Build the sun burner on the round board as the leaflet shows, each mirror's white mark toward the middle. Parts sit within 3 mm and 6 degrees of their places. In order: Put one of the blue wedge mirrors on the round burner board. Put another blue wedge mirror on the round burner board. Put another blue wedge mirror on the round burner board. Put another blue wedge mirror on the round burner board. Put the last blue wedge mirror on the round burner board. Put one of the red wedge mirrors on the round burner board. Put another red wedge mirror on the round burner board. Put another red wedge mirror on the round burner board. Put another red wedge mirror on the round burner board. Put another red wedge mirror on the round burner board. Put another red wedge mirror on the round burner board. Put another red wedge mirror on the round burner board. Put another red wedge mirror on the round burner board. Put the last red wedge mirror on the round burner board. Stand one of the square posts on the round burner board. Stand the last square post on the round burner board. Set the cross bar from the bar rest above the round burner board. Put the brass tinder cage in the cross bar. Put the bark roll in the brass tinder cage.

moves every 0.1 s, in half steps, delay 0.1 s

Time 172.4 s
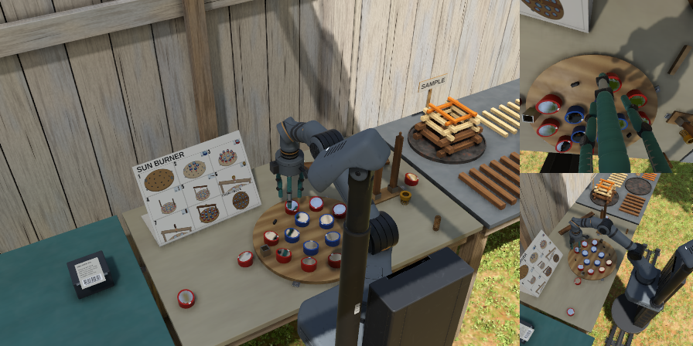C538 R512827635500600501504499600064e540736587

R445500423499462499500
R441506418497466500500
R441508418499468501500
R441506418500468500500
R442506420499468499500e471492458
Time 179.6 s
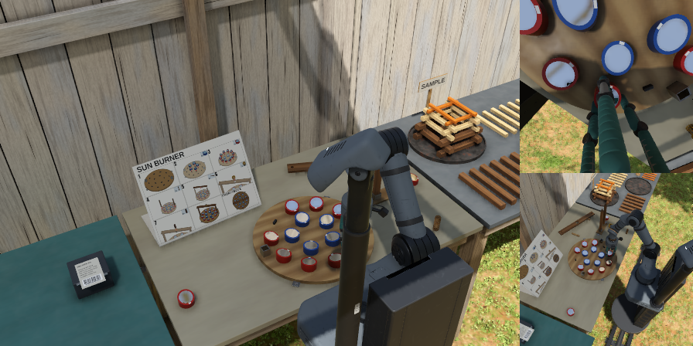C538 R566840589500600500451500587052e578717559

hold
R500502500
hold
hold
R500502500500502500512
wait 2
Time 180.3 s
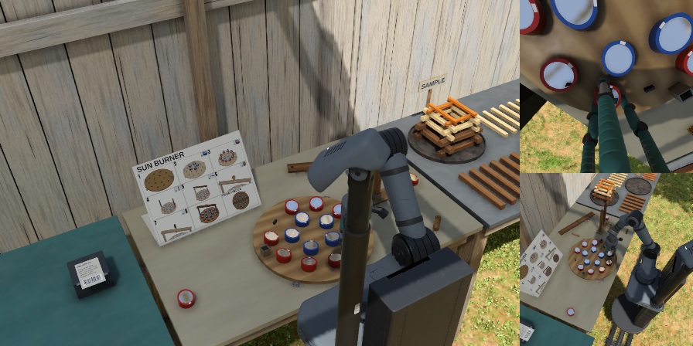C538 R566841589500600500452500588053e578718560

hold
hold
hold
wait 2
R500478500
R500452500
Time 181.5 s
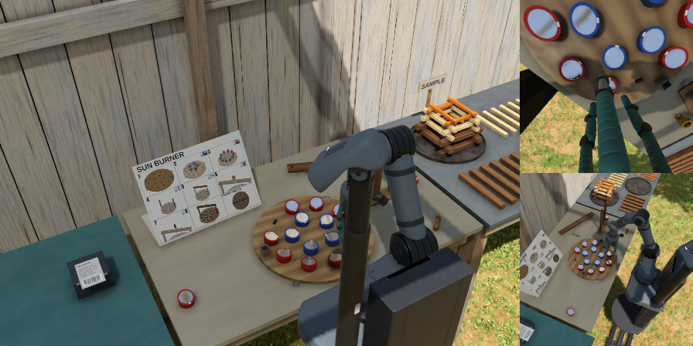C538 R563825588499600501452499588064e579710550

R400500463
R396504461
R396504461
R396506461e443512496
R395506463
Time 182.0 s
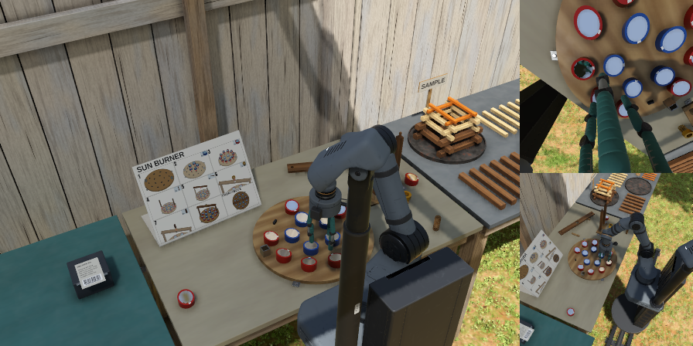C538 R539824579500600501452500588064e565709548

R396506461
R395506463499500501500
R396506461
R396506461
R396506461500502503500
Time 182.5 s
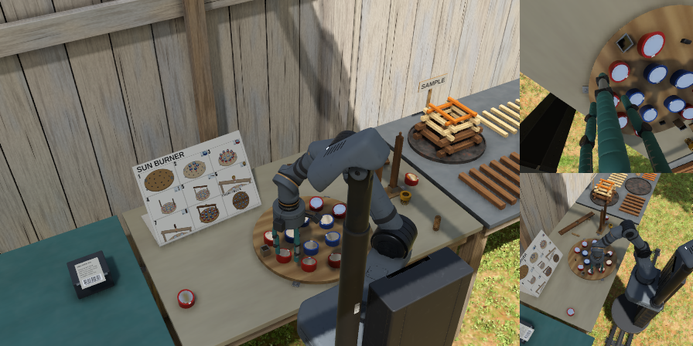C538 R508826567501600500452500588064e546713547

R395506463
R396506461
R397506463
R397506463
R395506463501500501500
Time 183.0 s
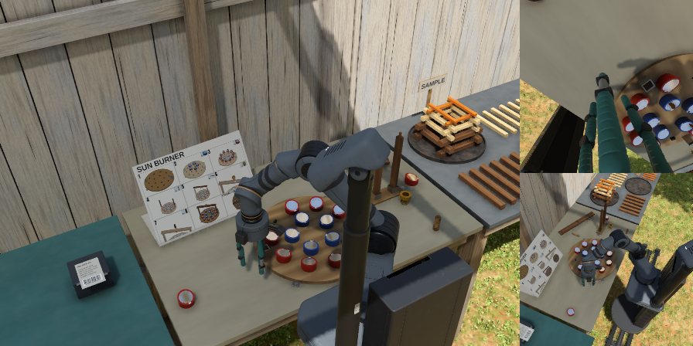C538 R480827557500600500453500588064e525718544

R395506463e420538483
R396506461e425538480
R397506463e423538480
R396506461e418542479
R395506463
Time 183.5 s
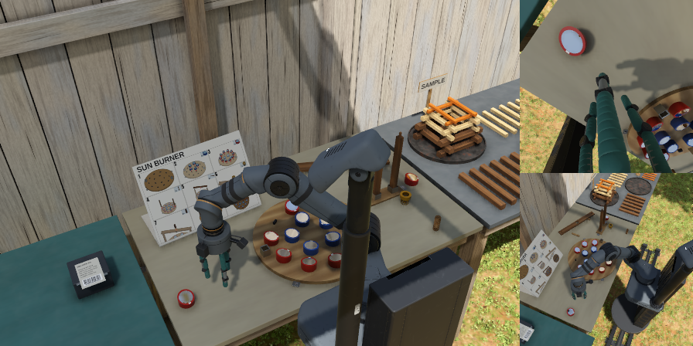C538 R452829546501600500453500589064e503728539

R400510463500502503500
R417514469
R440518478
R468518490
R490514498
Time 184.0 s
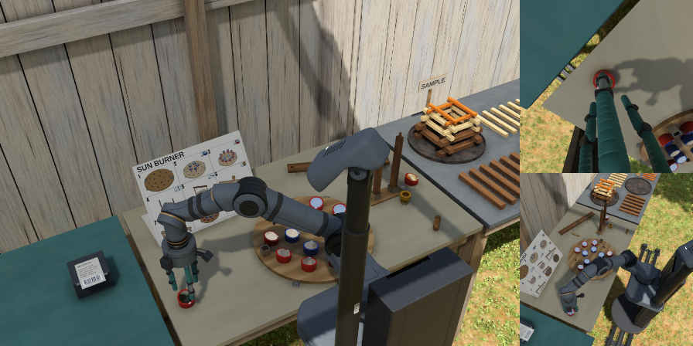C538 R428832537501600500454501589064e483739533

R500508503
R501504501
R501502501500500500500
hold
hold
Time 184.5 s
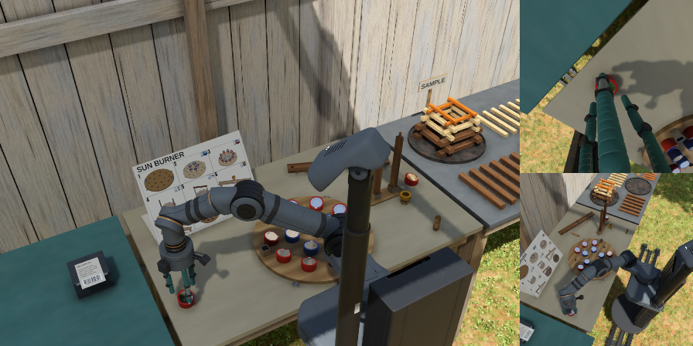C538 R427834537500600500454500589064e482741533

R500500500
R500502500
R499514501
R499526501
R499536501
R500538500
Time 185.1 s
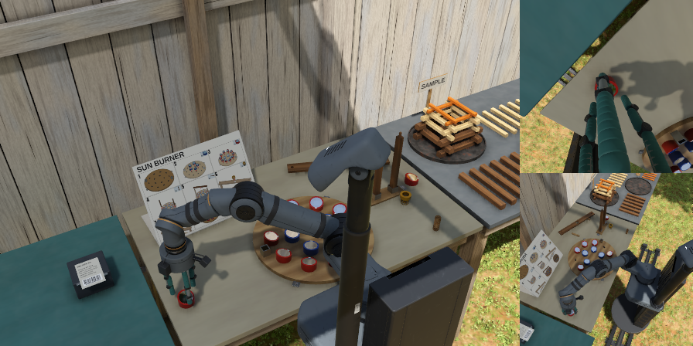C538 R427837537500600500454500589064e481742533

R501534501
R501526501
R500514500
hold
hold
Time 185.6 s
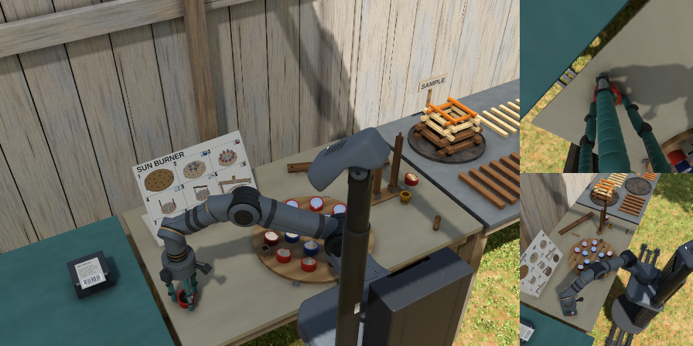C538 R427845537500600500454500589064e480747534

R500500500500500500482
hold
hold
hold
hold
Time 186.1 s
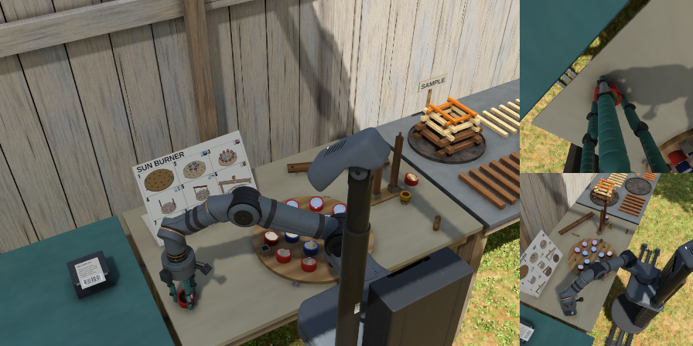C538 R427845537500600500454500589053e480747533

hold
R500500500500500500493
R500500500500500500504
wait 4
R500478500
R501454501
R513442513
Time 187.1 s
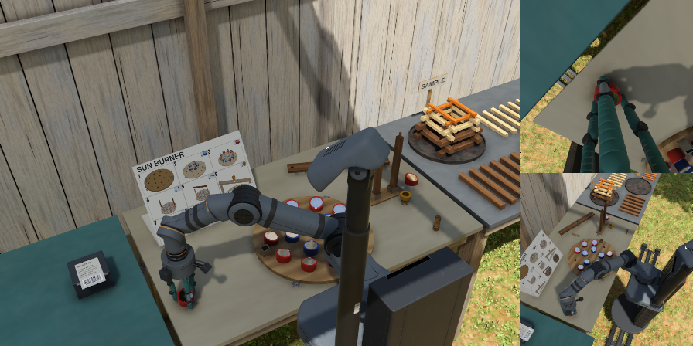C538 R426842537500600500454500589052e480746533

R526444530
R544458554499492499500
R561474572499486499500
R571488582500484500500
R571492582501486499500
